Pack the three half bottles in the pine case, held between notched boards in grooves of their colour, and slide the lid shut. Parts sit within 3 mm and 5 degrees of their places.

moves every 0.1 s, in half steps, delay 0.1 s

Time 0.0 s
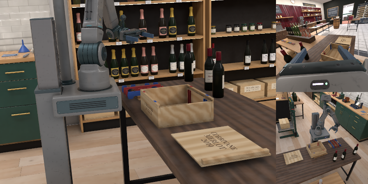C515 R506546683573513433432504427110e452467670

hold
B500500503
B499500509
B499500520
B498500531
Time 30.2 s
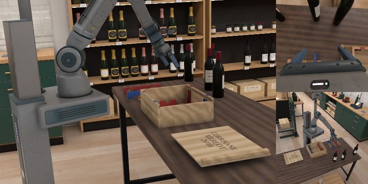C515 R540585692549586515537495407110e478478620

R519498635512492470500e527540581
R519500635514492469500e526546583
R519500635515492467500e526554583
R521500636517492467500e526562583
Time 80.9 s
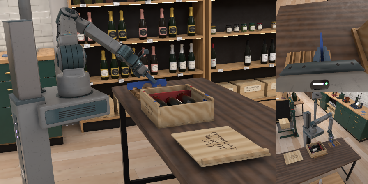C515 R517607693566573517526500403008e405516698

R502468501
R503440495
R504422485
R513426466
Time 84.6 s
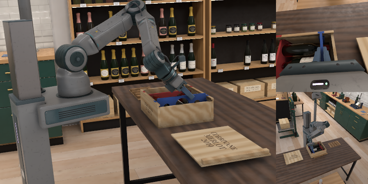C515 R551604593566573517525500403008e497514656

R500524500
R500516500
R500508500
R502504501
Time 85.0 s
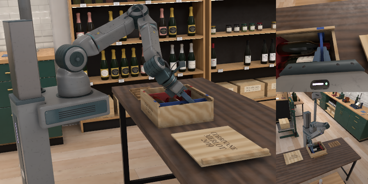C515 R551609593566573516524500403008e499518656

hold
hold
R502502501500500500514
hold
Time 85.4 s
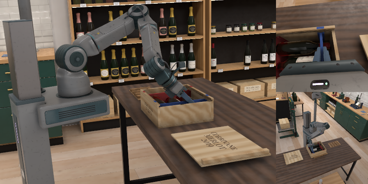C515 R551609593566573516524500403011e500518656

hold
hold
R500492500
R500478500
R498452499
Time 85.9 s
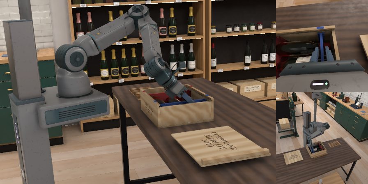C515 R551609593566573516525500403022e500518656

R499424498
R501414488500498500528e468444498
R503424474
R505452450
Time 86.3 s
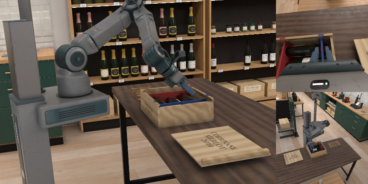C515 R551596592566573517525499403027e494508656

R506478421
R509496395
R510504374e558526395
R508506364e557536385
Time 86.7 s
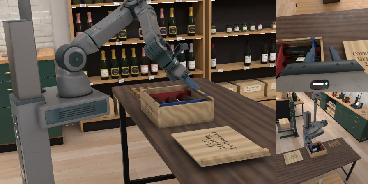C515 R553589578566573517525500403050e498506644

R509504360e548536378
R510504358e536536375
R509504360e526538375
R509504360e516540374
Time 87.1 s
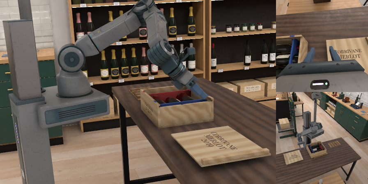C515 R555591549566573518526500403050e508513619

R509502360e508542374
R509502360e498544371
R509504360e486546370
R509504362e476550370
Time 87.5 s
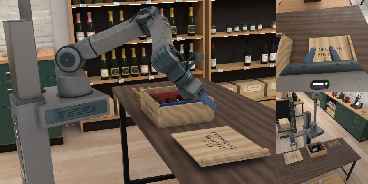C515 R557592520566573518526501403050e510522593

R510504364
R511504377
R509508401
R512524431
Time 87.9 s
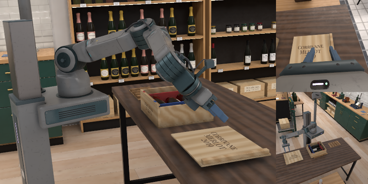C515 R559593493566573519526501403050e503532566

R521552460499500498500
R523564481
R520554495500500500500
R510530501
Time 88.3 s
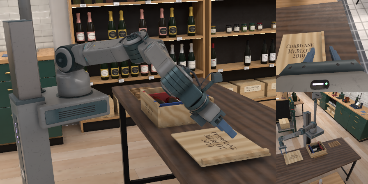C515 R562602482566573519526501403050e497543554

hold
R502502501
hold
R499500502
hold
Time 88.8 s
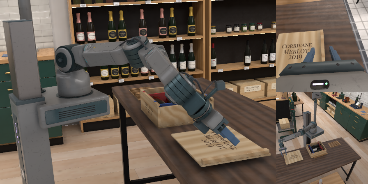C515 R564606483566573519526501403050e497545553

hold
R506512502500500500485
R512528503
R517548505
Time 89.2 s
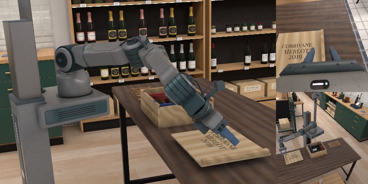C515 R564607483566573519526501403039e497546553

R520554503
R518550503499500498500
R514540502
R508522502
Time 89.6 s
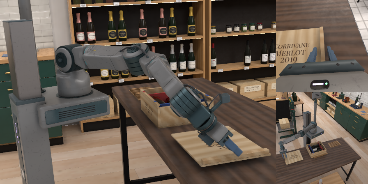C515 R568617483566573519526501403035e497553552

hold
hold
R499498502500500500465
hold
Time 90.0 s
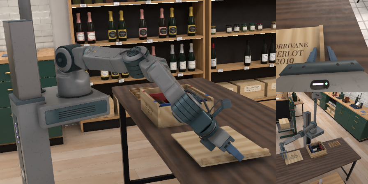C515 R568620484567572518526500403035e497555552

hold
hold
R500498500
R500490500
R500480500
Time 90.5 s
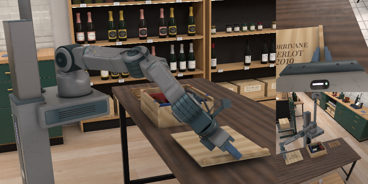C515 R569620484567572518526501403015e497554552

R500464500
R498454501
R498458501
R498468501502500501500
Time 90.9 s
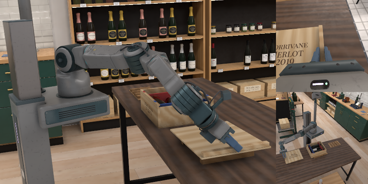C515 R569612484567572518526500403015e497551553

hold
R500494500
hold
hold
R499490510502498501500
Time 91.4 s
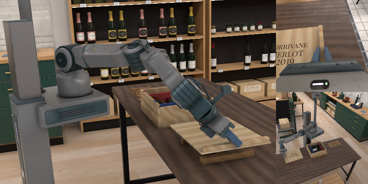C515 R569610484567572518526500403015e497548553

R501482521502496501500
R502468542500492500500
R500460558500490500500
R496458571500490500500
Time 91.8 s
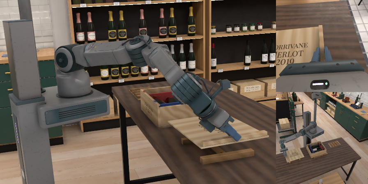C515 R569606489566572520530500405015e500545557

R493466577502490501500e533460571
R489478576502492501500
R487490573
R484496570
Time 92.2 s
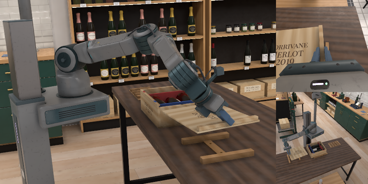C515 R567600504565572524535499406015e507536571

R483500566
R487502550
R491504535
R495508519
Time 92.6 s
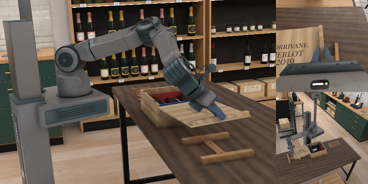C515 R564600516565573524535499407015e511530584

R500512508
R507512504
R511506505
R515502506
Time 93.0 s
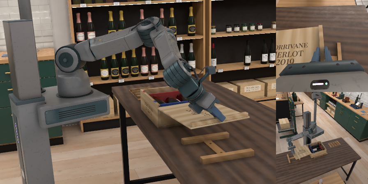C515 R565602518564573525536500407015e511530585

R515500506
R501498504498504499500
R484498504498508499500
R474498504498512499500
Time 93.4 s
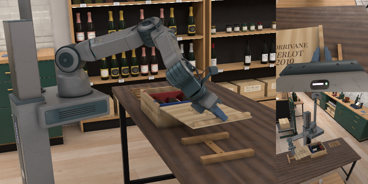C515 R566602519565573523534500406015e512531586

R472500505498512499500
R473500508500510500500
R476498512499508502500
R483498516501504502500
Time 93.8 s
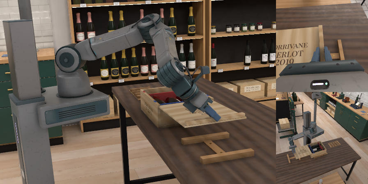C515 R561602520567573517527499404015e512528591

R488500522
R490502522504500501500
R492502523
hold
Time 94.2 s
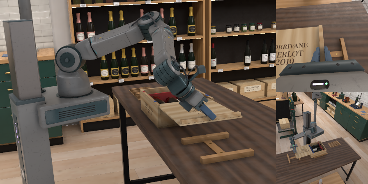C515 R558602524566573517525500403015e512525595

R498500506502498501500
hold
hold
R494498515e503502513
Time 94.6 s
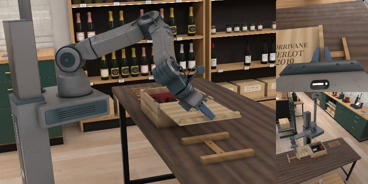C515 R558602526566573518525500403015e512525596

R490498530
R485498556
R482496576
R479496590
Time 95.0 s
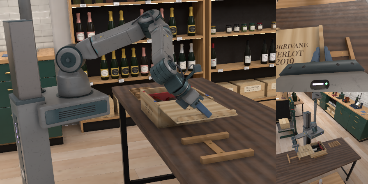C515 R556602533566573517525500403015e512524601

R476498593
R476498593e488474578
R475498595e485478581
R477498595e481478580
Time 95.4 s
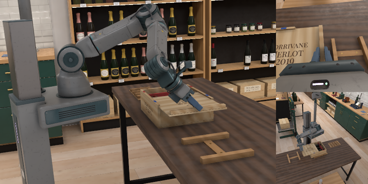C515 R551602552566573517525499403016e511517617

R477498597
R476498593
R477498589
R482498570
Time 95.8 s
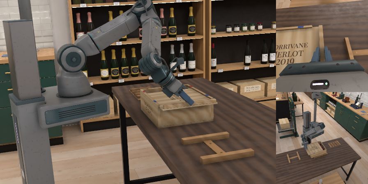C515 R546601571566573517525499403016e506512634

R488500546
R493500527504498501500
R496500515e496500515
R498498508e499504510
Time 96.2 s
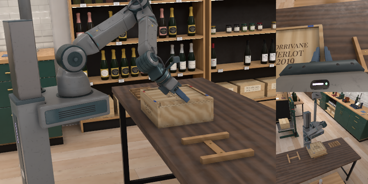C515 R544601580566573518526500403015e501509642

Re501502502
hold
hold
R501500502500500500530
hold
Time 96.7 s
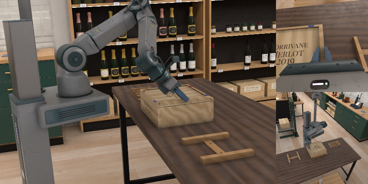C515 R544601580566573517525500403015e501510643

R500500502
hold
R500498500
R500488500
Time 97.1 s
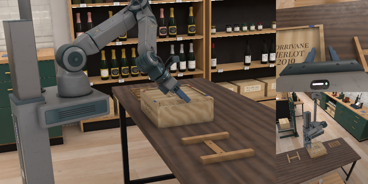C515 R544601581566573517525500403045e501510644

R500474500
R498448499
R496426499
R493408496e450440510
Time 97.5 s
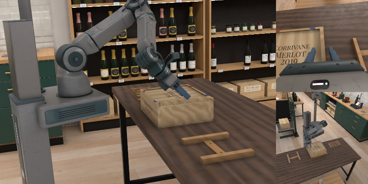C515 R544596581566573517526500403045e498506644

R489400495e445442513
R486402496e445446513
R488412497e450454510
R492436498
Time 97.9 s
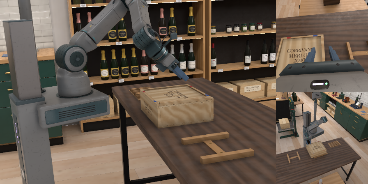C515 R542576580566573517525500403045e487494647

R496460499
R498482499
R500494500
hold
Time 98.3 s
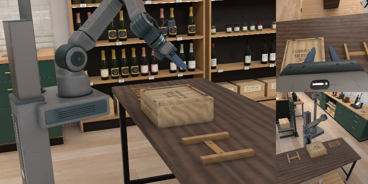C515 R541566580566573517526500403045e481489648

hold
hold
hold
hold
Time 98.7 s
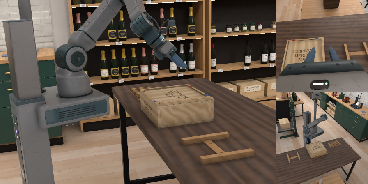C515 R541566580566573517526500403045e481489648

hold
hold
hold
hold
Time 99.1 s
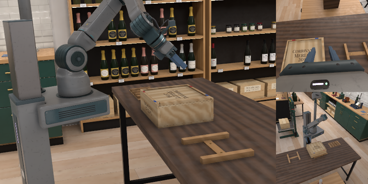C515 R541566580566573517526500403045e481489648

done
